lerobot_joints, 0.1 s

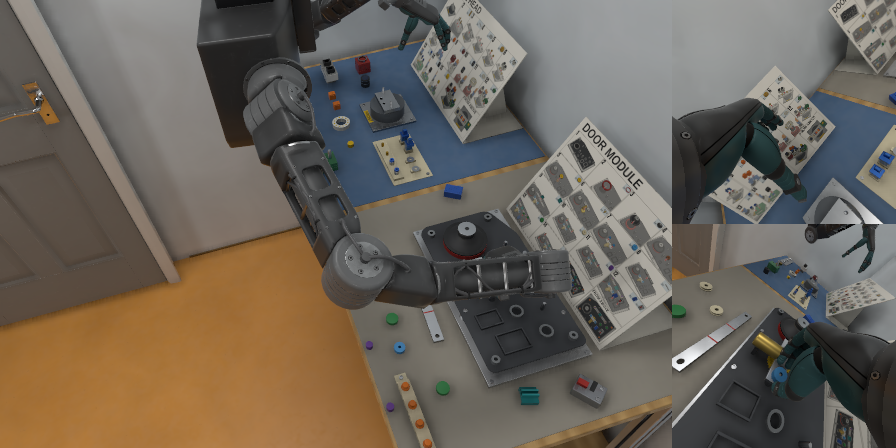R joints 39 70 -54 81 115 -80 -102, 440 -427 90, 0 1 -100, -20 98 1, 29, tips 15 25 124, 24 69 125, 7 69 125, -10 40 66. L joints 6 42 -2 142 41 -96 25, 417 252 254, 0 0 -100, -98 20 0, 96, tips 15 12 123, 21 -106 124, 4 -106 125, -13 -107 122. Torso joints 465. Base. Camera 109 -1035 1097, 1 64 -77, 99 -10 -8
{"right_j1.pos": 38.6, "right_j2.pos": 70.1, "right_j3.pos": -54.0, "right_j4.pos": 81.5, "right_j5.pos": 114.5, "right_j6.pos": -80.0, "right_j7.pos": -102.4, "right_grip.pos": 30, "right_thumb_x.pos": 15.4, "right_thumb_y.pos": 25.0, "right_thumb_z.pos": 124.0, "right_index_x.pos": 23.8, "right_index_y.pos": 69.1, "right_index_z.pos": 125.3, "right_middle_x.pos": 6.7, "right_middle_y.pos": 69.2, "right_middle_z.pos": 124.9, "right_ring_x.pos": -9.8, "right_ring_y.pos": 40.4, "right_ring_z.pos": 66.0, "left_j1.pos": 5.8, "left_j2.pos": 42.4, "left_j3.pos": -1.8, "left_j4.pos": 141.6, "left_j5.pos": 40.7, "left_j6.pos": -95.7, "left_j7.pos": 25.2, "left_grip.pos": 100, "left_thumb_x.pos": 15.0, "left_thumb_y.pos": 12.1, "left_thumb_z.pos": 123.1, "left_index_x.pos": 21.0, "left_index_y.pos": -105.7, "left_index_z.pos": 124.2, "left_middle_x.pos": 4.0, "left_middle_y.pos": -106.3, "left_middle_z.pos": 125.3, "left_ring_x.pos": -12.5, "left_ring_y.pos": -106.8, "left_ring_z.pos": 121.6, "t1.pos": 465.5, "forward.pos": 0.0, "left.pos": 0.0, "turn_left.pos": 0.0}

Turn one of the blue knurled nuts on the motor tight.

{"right_j1.pos": 46.6, "right_j2.pos": 61.8, "right_j3.pos": -58.4, "right_j4.pos": 74.6, "right_j5.pos": 104.8, "right_j6.pos": -98.0, "right_j7.pos": -122.7, "right_grip.pos": 22, "right_thumb_x.pos": 15.4, "right_thumb_y.pos": 29.0, "right_thumb_z.pos": 124.0, "right_index_x.pos": 23.8, "right_index_y.pos": 64.1, "right_index_z.pos": 125.3, "right_middle_x.pos": 6.7, "right_middle_y.pos": 65.2, "right_middle_z.pos": 124.9, "right_ring_x.pos": -9.8, "right_ring_y.pos": 40.4, "right_ring_z.pos": 66.0, "left_j1.pos": 5.7, "left_j2.pos": 42.4, "left_j3.pos": -1.7, "left_j4.pos": 141.7, "left_j5.pos": 40.7, "left_j6.pos": -95.7, "left_j7.pos": 25.2, "left_grip.pos": 100, "left_thumb_x.pos": 15.1, "left_thumb_y.pos": 12.0, "left_thumb_z.pos": 123.1, "left_index_x.pos": 21.1, "left_index_y.pos": -105.7, "left_index_z.pos": 124.2, "left_middle_x.pos": 4.0, "left_middle_y.pos": -106.3, "left_middle_z.pos": 125.3, "left_ring_x.pos": -12.5, "left_ring_y.pos": -106.9, "left_ring_z.pos": 121.6, "t1.pos": 465.3, "forward.pos": 0.0, "left.pos": 0.0, "turn_left.pos": 0.0}
